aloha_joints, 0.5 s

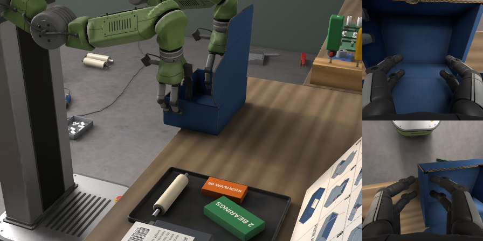R joints -7 -25 75 55 57 -129 -30, 468 -102 819, 1 20 -98, 7 98 20, 29, tips 18 -22 146, 18 23 145, -18 24 146, -18 -20 145. L joints -19 6 65 32 47 -130 -27, 549 34 851, 0 0 -100, 5 100 0, 86, tips 19 54 147, 18 -48 147, -18 -48 147, -18 48 147. Torso joints 668. Base. Camera 933 -1233 1409, -33 82 -46, 93 38 1
[-0.337, 0.109, 1.140, 0.554, 0.813, -2.261, -0.465, 0.68, 0.019, 0.054, 0.147, 0.018, -0.048, 0.147, -0.018, -0.048, 0.147, -0.018, 0.048, 0.147, -0.122, -0.434, 1.311, 0.958, 1.003, -2.246, -0.528, 0.23, 0.018, -0.022, 0.146, 0.018, 0.023, 0.145, -0.018, 0.024, 0.146, -0.018, -0.020, 0.145, 0.668, 0.000, 0.000, 0.000]

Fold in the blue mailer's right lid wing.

[-0.323, 0.037, 1.063, 0.628, 0.737, -2.141, -0.554, 0.61, 0.019, 0.049, 0.147, 0.018, -0.044, 0.147, -0.018, -0.044, 0.147, -0.018, 0.045, 0.147, 0.106, -0.339, 1.455, 0.800, 1.201, -2.479, -0.586, 0.80, 0.018, -0.059, 0.147, 0.018, 0.062, 0.147, -0.018, 0.061, 0.147, -0.018, -0.060, 0.147, 0.668, 0.000, 0.000, 0.000]
